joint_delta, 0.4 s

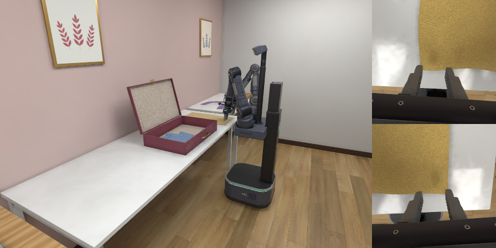R joints -12 8 -2 144 -43 31 46, 282 -189 840, 13 0 -99, 3 -100 0, 37. L joints -46 26 -6 134 -35 32 68, 285 47 841, 13 0 -99, -4 -100 0, 38. Torso joints 443. Base. Camera -423 2139 1501, 46 -83 -31, -88 -48 -2

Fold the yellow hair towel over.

R496514486513460473554500 L478518481511481472547500 B500500500
